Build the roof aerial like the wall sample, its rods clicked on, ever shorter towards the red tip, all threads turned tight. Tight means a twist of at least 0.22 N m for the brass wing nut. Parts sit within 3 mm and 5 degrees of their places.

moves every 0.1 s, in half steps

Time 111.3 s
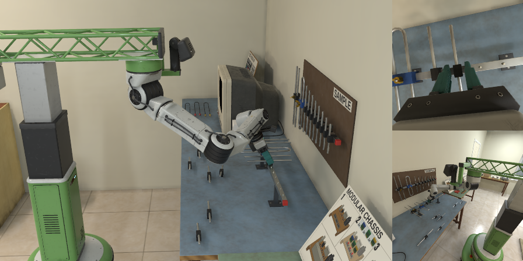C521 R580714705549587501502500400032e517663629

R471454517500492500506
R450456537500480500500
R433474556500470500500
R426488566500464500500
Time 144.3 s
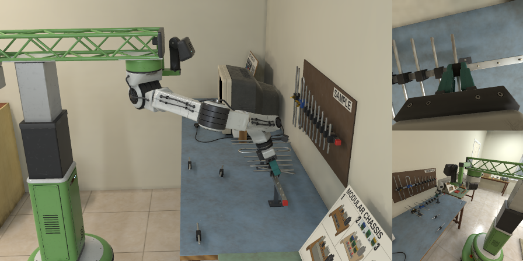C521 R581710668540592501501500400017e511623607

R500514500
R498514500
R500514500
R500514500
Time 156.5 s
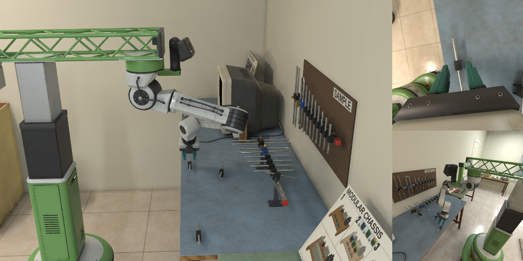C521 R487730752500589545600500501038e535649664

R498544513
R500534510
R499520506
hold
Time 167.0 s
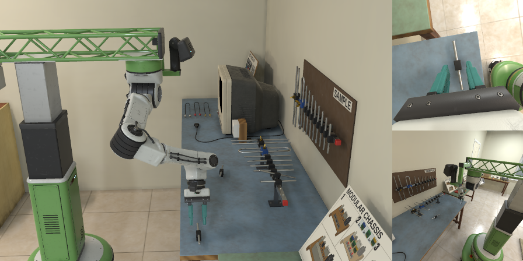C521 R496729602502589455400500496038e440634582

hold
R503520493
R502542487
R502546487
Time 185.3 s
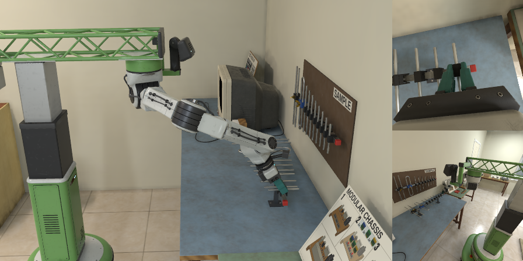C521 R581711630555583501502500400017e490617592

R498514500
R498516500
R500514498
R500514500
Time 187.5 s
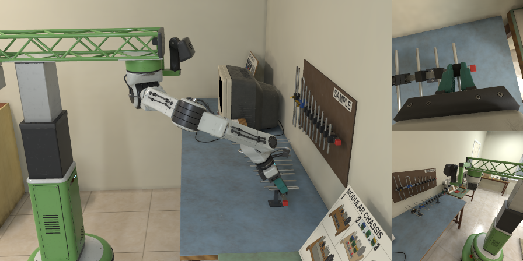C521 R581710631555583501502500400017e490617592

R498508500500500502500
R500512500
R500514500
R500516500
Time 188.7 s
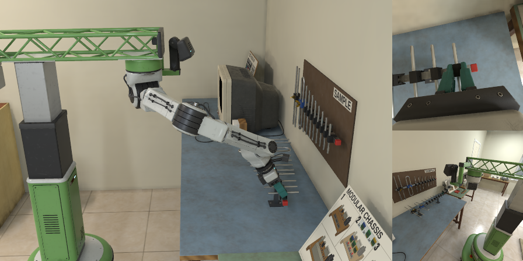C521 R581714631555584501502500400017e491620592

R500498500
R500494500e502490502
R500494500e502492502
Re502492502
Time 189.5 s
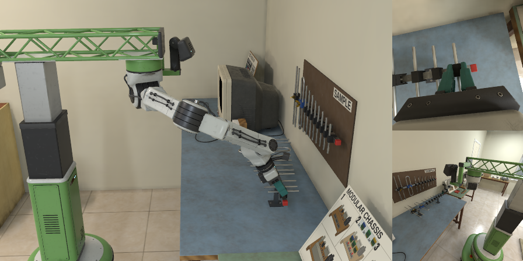C521 R581712631555584501502500400017e491618593

R498476500
R500492500
hold
hold
hold
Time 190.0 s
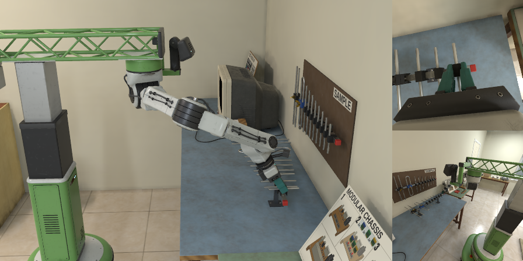C521 R581710631555584501502500400017e490616592

R500510500
R500520500
R500520500
R500514500500500500510
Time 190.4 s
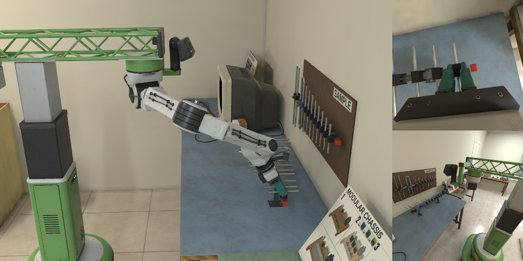C521 R581713631554584501502500400017e491618592

R498508500500500500506
hold
hold
hold
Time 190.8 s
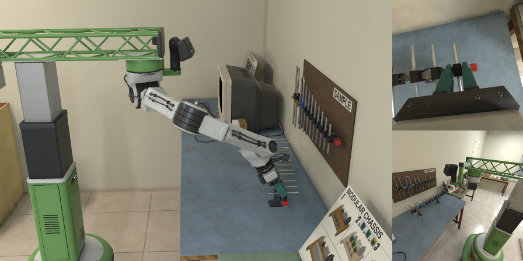C521 R581714631554584501502500400023e491619592

hold
R500498500
R502492500
R502488500500500500485
R500490500
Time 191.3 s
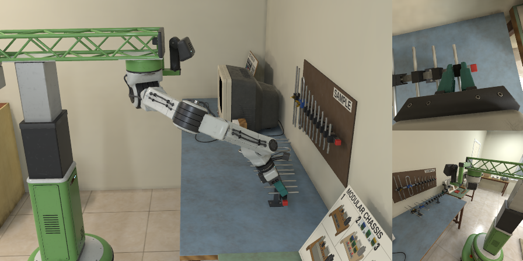C521 R581713631554584501502500400017e491618592

hold
hold
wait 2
R500504500
R500508500
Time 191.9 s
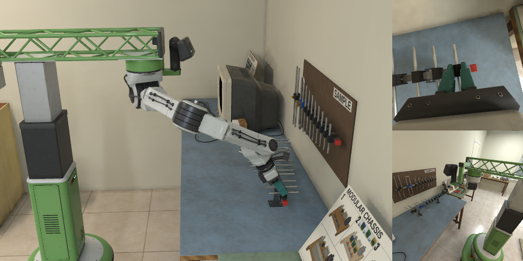C521 R581713631554584501502500400017e491618592

R500514500
R500520500
R500522500
hold
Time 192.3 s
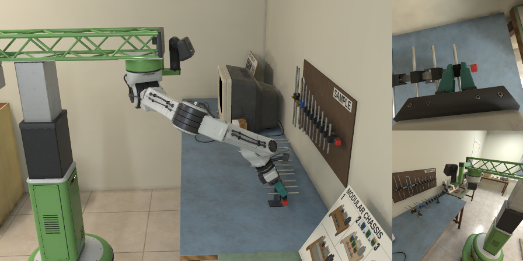C521 R581714631555583501502500400017e491619592

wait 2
R500506500
R498496500
R498494500
hold
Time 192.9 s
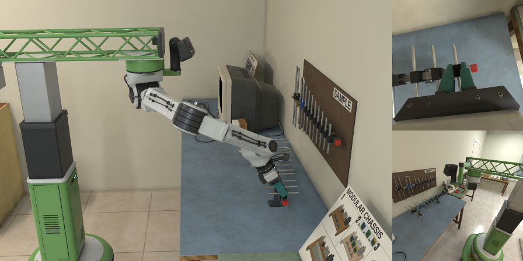C521 R581714631555584501502500400017e491619592

hold
R500496500500500500515
hold
hold
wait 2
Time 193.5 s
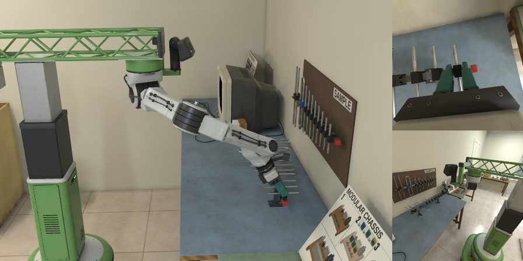C521 R582713631555584501502500400027e491619592

hold
R498502500
hold
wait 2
R499470504498500502505
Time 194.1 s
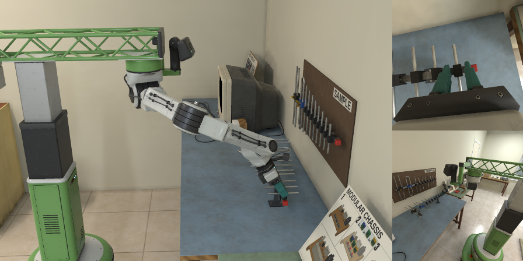C521 R581713631555584501502500400032e491619592

R498444514
R498448549501500504500e519456515
R497474586501500506500
R499490608499500506500
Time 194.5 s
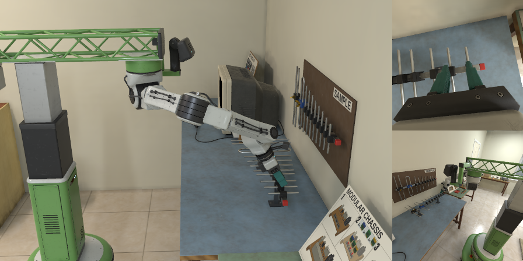C521 R581704641552585501502500400037e495612595

R497496610
R497500608501500504500
R495502600501500504500
R497508578501500504500e548508542
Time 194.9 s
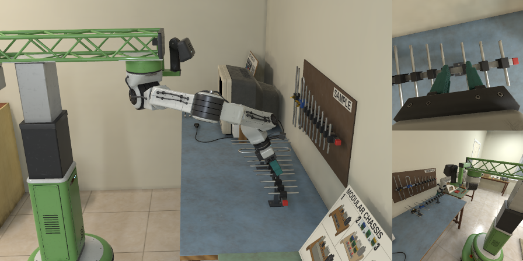C521 R581704663550587501502500400037e507614604

R497514551
R500510524498500502500
hold
hold
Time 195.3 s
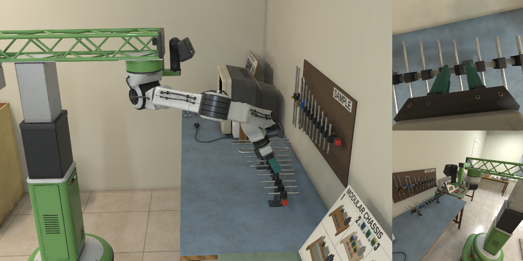C521 R581706670548588501502500400037e512615609

hold
R499516496
R499530494
R499534496
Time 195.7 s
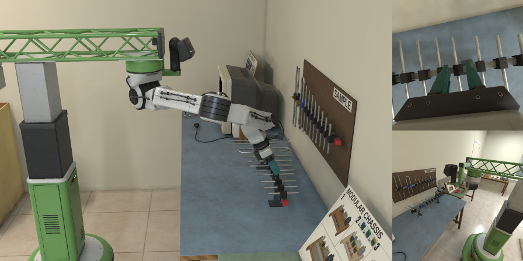C521 R581709669548588501502500400037e512618609

R500526500500500500497
R499516504
R499504508500500500491
R499498508
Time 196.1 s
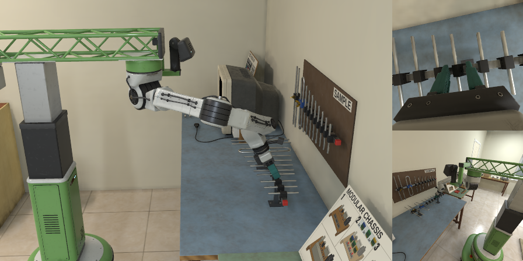C521 R581713670548588501502500400037e513621609

R499498508500500498487
R499500506
R499500504
hold
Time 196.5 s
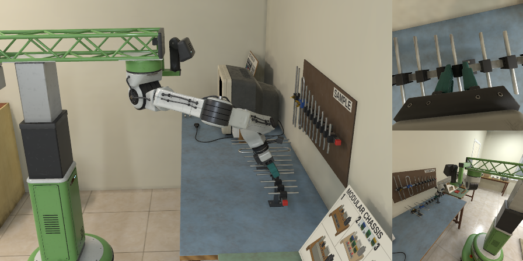C521 R581713671549587500502500400024e514621610

hold
R500498500500500500484
hold
hold
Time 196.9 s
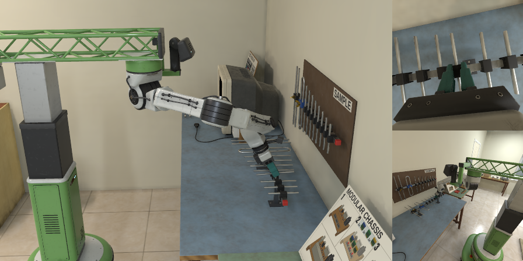C521 R581713671549587500502500400017e514621610

R500500500
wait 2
R500494500501500506500
R502490498500500512500
R502490487
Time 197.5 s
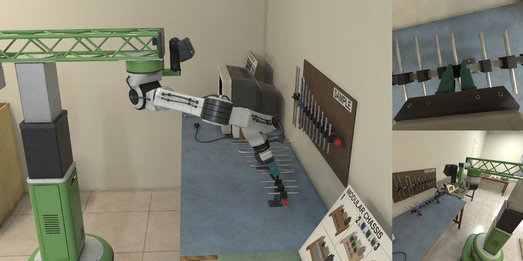C521 R581712671545589501502500400017e514620611

R501496480
R501502482
R501504492
R500506500
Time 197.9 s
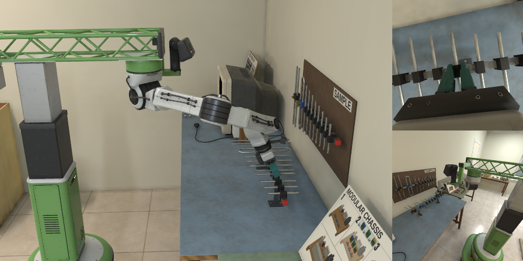C521 R581712668544590501502500400017e513619609

R500508500
hold
hold
hold
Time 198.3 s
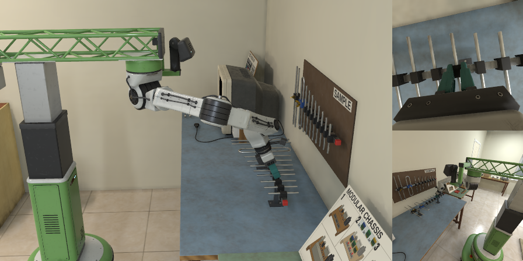C521 R581713668544590500502500400017e513620609

R500504502
R500508502
R500514502
R500516500
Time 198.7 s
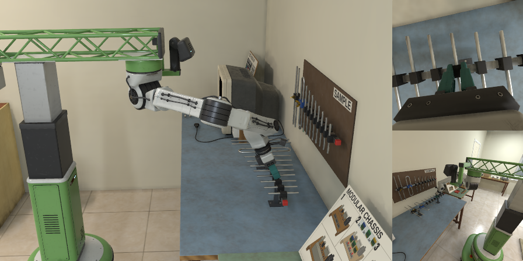C521 R581714668544590500501500400017e513621609

R500518500
R500518500
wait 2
R500506500
R498496500
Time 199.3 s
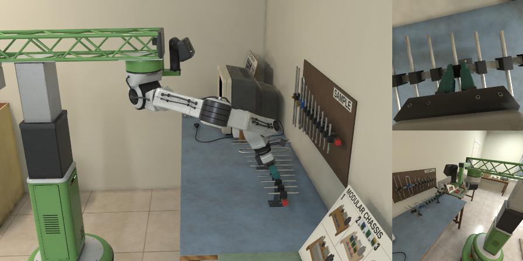C521 R581715668544590501502500400017e513621609

R498494500
hold
hold
R500496500500500502515
hold
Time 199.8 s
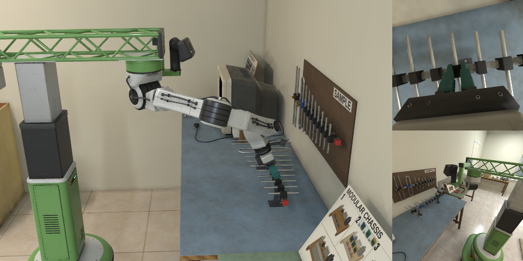C521 R581715668544590501502500400017e513621609

R500498500500500500500
hold
hold
hold
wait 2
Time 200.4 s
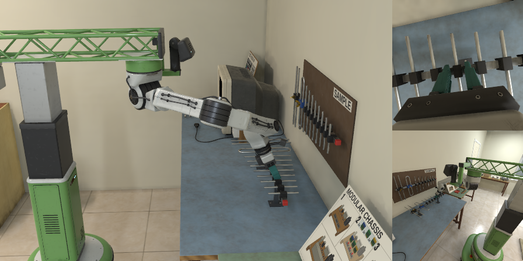C521 R581714668544590501502500400032e513621609

R490468500e498470498
R478436500500500500538
R455420498
R431426498
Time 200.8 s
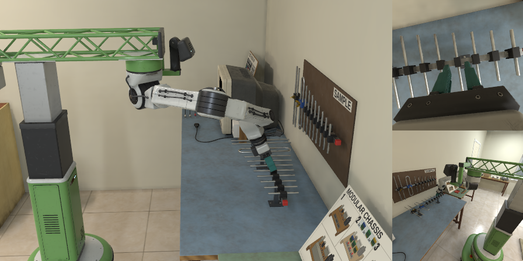C521 R574702668544590501502500400032e510612607

R414438497
R406454496
R416470498
R437478499
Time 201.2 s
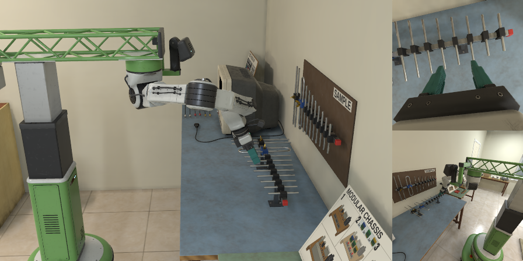C521 R556693668544590501502500400063e500603601

R465490500
R487496498
R498500500
hold
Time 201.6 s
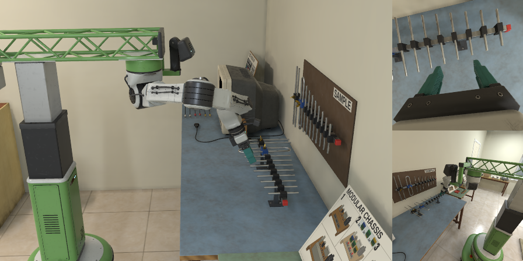C521 R553692667544590501502500400070e498601599

hold
hold
hold
hold
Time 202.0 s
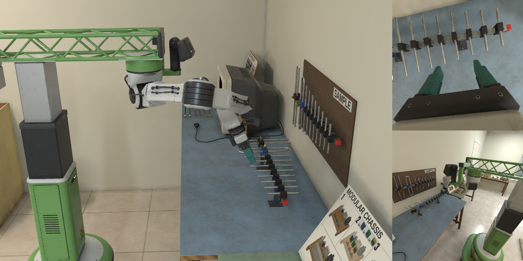C521 R553692668544590501502500400070e498601600

hold
hold
hold
hold
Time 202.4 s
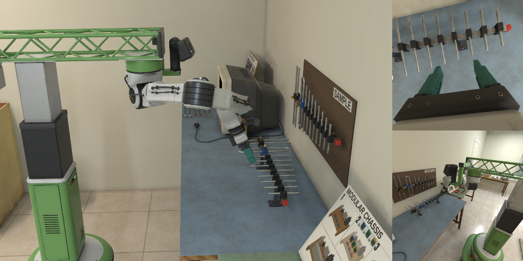C521 R553692668544590501502500400070e498601600

done
